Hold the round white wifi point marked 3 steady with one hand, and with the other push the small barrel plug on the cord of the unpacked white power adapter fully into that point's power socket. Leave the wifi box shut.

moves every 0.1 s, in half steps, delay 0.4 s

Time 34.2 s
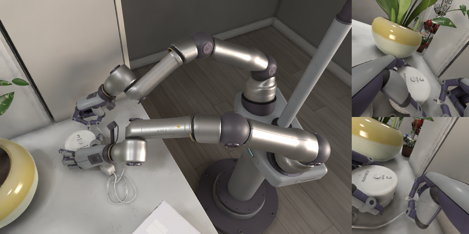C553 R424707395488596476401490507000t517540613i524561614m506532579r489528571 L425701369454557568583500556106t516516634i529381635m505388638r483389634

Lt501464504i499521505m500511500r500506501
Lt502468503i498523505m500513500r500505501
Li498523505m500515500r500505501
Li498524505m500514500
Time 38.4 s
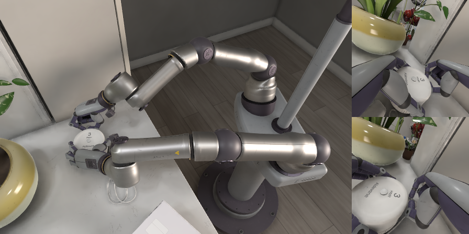C553 R424707387484595474401487510000t516539614i524560614m506532579r489528571 L432701371482557580598500522106t516510636i528384637m506390638r483391634

R499500496
hold
R501500498 Lt501479504i500513503r500504501
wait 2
Li500513503m500509500r499502500
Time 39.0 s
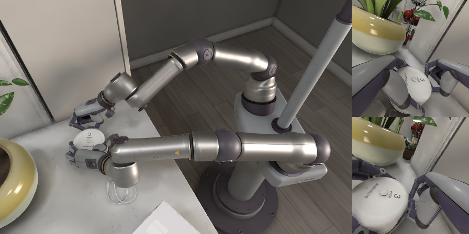C553 R424707387484595473401487510000t516539614i524560614m505532579r489528571 L432701371482557580598500522105t515509636i528386637m505390638r483391634

hold
hold
R500502500 Li500513503r499503501
R503502499
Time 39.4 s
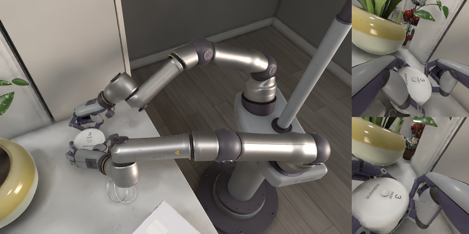C553 R424707387484595474401487510000t516539614i524560614m505532579r489528571 L432701371482557580598500522106t515511635i528386637m505391638r483392634

Li500513503r499503501
Li500513503r499502500
Li500513503r499502500
Li500513503r499502500
Rt502506497i500494496 Li500513503r499503500
Li500513503r499503500
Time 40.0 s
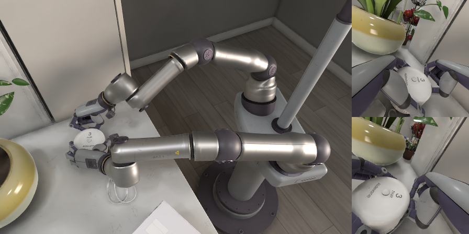C553 R424707387484595474401487510000t516539614i524560614m505532579r489528571 L432701371482557580598500522106t515511635i528386637m506390638r483391634

Li500513503r499503501
Li500513503r499503501
Lt501478504i500513503r499503501
Li500513503r499502500
Li500513503r499502500
Li500513503r499502500
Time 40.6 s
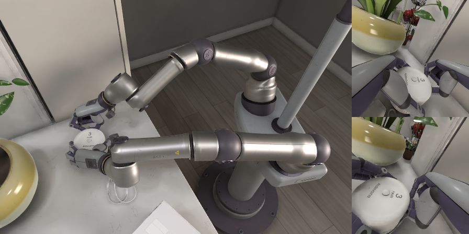C553 R424707387484595474401487510000t517539614i524560614m505532579r489528571 L432701371482557580598500522106t515511635i528386637m505390638r483392634

R501500498 Li500513503r499503500
R499500496 Li500513503r499503501
R499500496 Li500513503r499503501
R501500496 Li500513503r499503501
R502500494 L499502504i500513503r499502500
R500500492t502507496i500493496 L498502508i500513503r499502500
R502502488t502508495i500492495 L499502510i500513503r499502500
R502502486t502509495i499491494 L500504513i500513503r499503501
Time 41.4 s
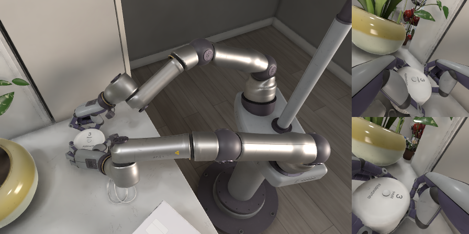C553 R424707386484595474401487511000t517539614i524560614m505532579r489528571 L432701371482557580598500522106t515511636i528386637m505390638r483392635

R503502484t502511494i499490493 L499504516t502479504i500513504r499503501
Rt503512493i499489492 Li500513504r499503501
Rt504513492i499489492 Li500513504r499503500
R503502490 Li500515504r498502500
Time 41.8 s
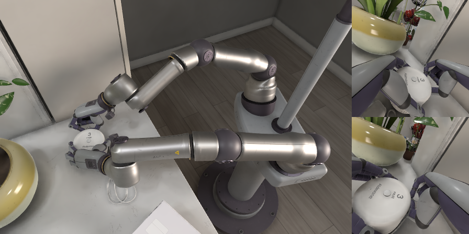C553 R424707385484595474401487511000t517540614i524560614m506532579r489528571 L432701371481557580597501522106t515511636i528386637m505390638r483391634

Lt503479504i500516504r498502500
Li500517504r498503501
Li500515504r498503501
R502502492500500500500 Li500516504r498503500
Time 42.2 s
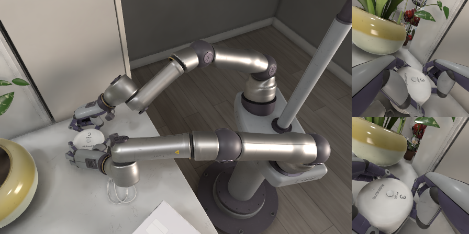C553 R424707384484595473401487511000t515540613i524560613m505532579r489528571 L431700371481557580597501523106t515511636i529384637m505390638r483391635

Li500515503r498502500
Li500516504r498502500
Li500515504r498503501
R501500496 L501504511t504479504i500514504r498504501
R502500501 L500504506i500515504r498503501
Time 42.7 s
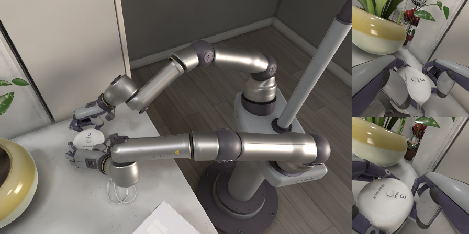C553 R424707384484595473401487510000t515540613i524560613m506532579r489528571 L431700371481557580597501522106t515511636i528384637m506390638r483391634

R501500504 L501502504i500516504r498503500
R500500508 L501502503i500516504r498502500
Rt505511493i499490493 Lt501480504i500515504m500510501r498502500
Rt505507496i500493496 Li500515503r498503501
Rt504506497i500495497 Li500514503r498503501
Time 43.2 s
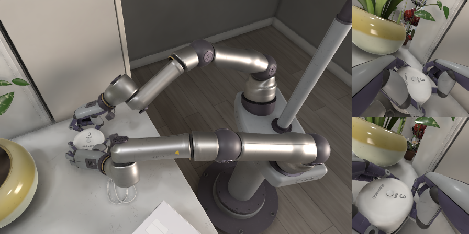C553 R424707385484595473401487510000t515540614i524560613m506532579r489528571 L431701371482557580598501522106t516511636i529384637m506390638r483391635

Li500514503r498503500
Rt502506496i499494496 Li501512503r498502500
Rt502508495i499493495 Li501512503r498502500
Rt502509495i499492494 Lt500479504i501512503r498503501
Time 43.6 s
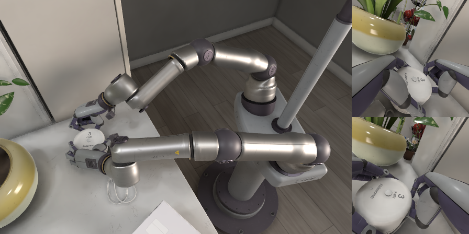C553 R424707386484595473401487510000t517540614i524560614m506532579r489528571 L432701371482557580598501522106t517512636i528386637m505390639r483392635

Rt503510494i499490493 Li501513503r498503501
Rt503512493i499489492 Li501513503m500510500r498503501
R499500504t503513492i499488491 Li501513503r498502500
R498500508t503514492i499487491 Li501512503r498502500
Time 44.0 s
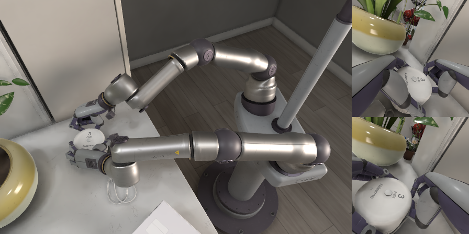C553 R424707386484595473401487510000t517540613i524560614m505532579r489528571 L432701371482557580598501522106t517511636i528386637m505390639r483391634

R498500514t503512493i499489492 Li501512503r498502500
R498502518t502508495i499492494 L500502500i501513503r498503500
R497500522t502506497i499493495 Li501513503r498503501
R497500522 Li501513503r498503501
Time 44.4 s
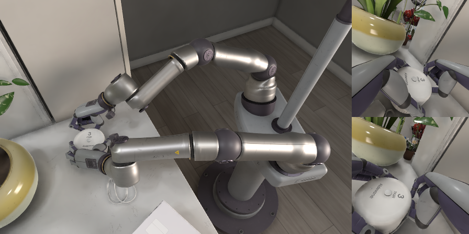C553 R424707386484595473401487510000t517540613i524560614m505532579r489528571 L432701371482557580598501522106t516511636i528386637m506390639r483391635

R497500522 Li501512503r498503501
R498500520 Li501512503r498502500
R497500516 Li501512503r498502500
R499502510 Li501512503r498502500
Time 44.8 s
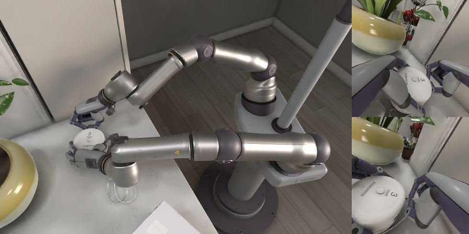C553 R423707390484595473401487510000t517540613i524560615m505532579r489528571 L432701371482557580598501522106t516511636i528386637m506390639r483391635

Li501512503r498503500
Li501512503r498503500
Li501512503r498503501
Li501512503r498503501
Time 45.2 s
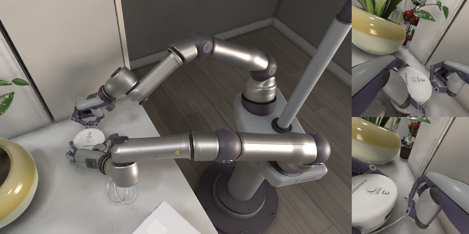C553 R423707394484595473401487510000t517540614i524560615m506532579r489528571 L432701371482557580598501522106t516511636i528386637m505390639r483391635

Li501512503r498503501
Lt500480504i501512503r498502500
Li501512503r498502500
Li501512503r498502500
Li501512503r498503501
R508504500501500496500t502505498i500494496 Li502512503r498503501
R516510501500498492500t502504498i500495496 Li502513503r498503501
R521514500502498488500 Li502513503r498502500
R523516499502500486500t501504498i500496497m500500502r500500501 Li502513503r498502500
R521516498502500488500t501503498m500500503 Li502512503r498502500
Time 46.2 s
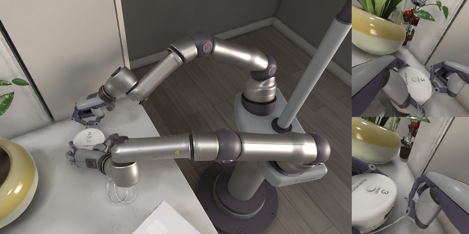C553 R423708394485595473401487510000t517540614i524560615m506532579r489528571 L432701371482557580598501522106t515511636i528386637m506390639r483391635

R515518500501498490500m500500504r500500502 Li502512503r498503500
R510516501r500500502 Li502512503r498503500
R506512502501500496500m500501503r500500503 Li502512503m500511500r498503501
R501508503i500497497 Li502512503r498503501
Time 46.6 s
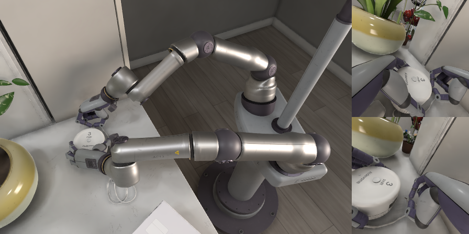C553 R428711394493596474401495510000t518540614i524560614m506532579r489528571 L432701371482557580598501522106t515511636i528386637m505390639r483391635

R500504500m500501502 Li502512503r498503501
Rr500501501 Li502512503r497502500
Li502512503r497502500
Li502512503r497502500
